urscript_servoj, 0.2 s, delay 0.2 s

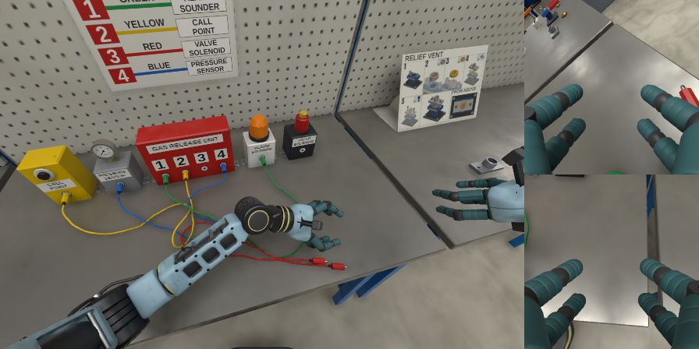R joints -16 39 45 127 69 -90 71, 417 -418 1064, 63 23 -74, 34 -94 0, 50, tips 19 -33 131, 19 33 131, -19 34 131, -19 -34 131. L joints 24 9 -52 96 59 -48 15, 410 -178 949, 12 -89 -45, -83 16 -54, 51, tips 19 34 131, 19 -33 131, -19 -34 131, -19 34 131. Torso joints 759. Base. Head 0 48. Camera 131 -2 1457, 67 0 -74, 0 -100 0
servoj([-0.2808, 0.6724, 0.7899, 2.2209, 1.2130, -1.5698, 1.2442]) # right
rq_move(141) # right
set_thumb([0.019, -0.033, 0.131]) # right
set_index([0.019, 0.033, 0.131]) # right
set_middle([-0.019, 0.034, 0.131]) # right
set_ring([-0.019, -0.034, 0.131]) # right
servoj([0.4160, 0.1609, -0.9101, 1.6799, 1.0298, -0.8388, 0.2680]) # left
rq_move(139) # left
set_thumb([0.019, 0.034, 0.131]) # left
set_index([0.019, -0.033, 0.131]) # left
set_middle([-0.019, -0.034, 0.131]) # left
set_ring([-0.019, 0.034, 0.131]) # left
set_torso([0.759])
set_base([0.000, 0.000, 0.0000])
set_head([-0.0013, 0.8377])

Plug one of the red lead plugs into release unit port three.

rq_move(140) # right
set_middle([-0.019, 0.035, 0.131]) # right
servoj([0.4774, 0.1160, -0.9638, 1.6221, 1.1995, -1.0767, 0.6622]) # left
set_index([0.019, -0.034, 0.131]) # left
set_base([0.000, 0.000, -0.0001])
